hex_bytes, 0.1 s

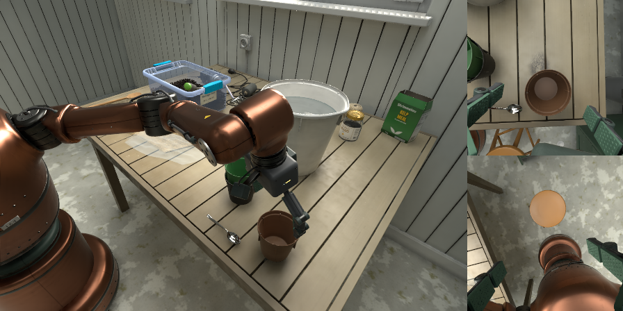R -437 216 246, 0 100 0, -69 0 -72, 138. L 103 448 376, 21 97 14, 50 1 -86, 138. Camera 602, 0 61 79, 100 -1 0

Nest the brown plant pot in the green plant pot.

800800800800800800001800800800800800800000
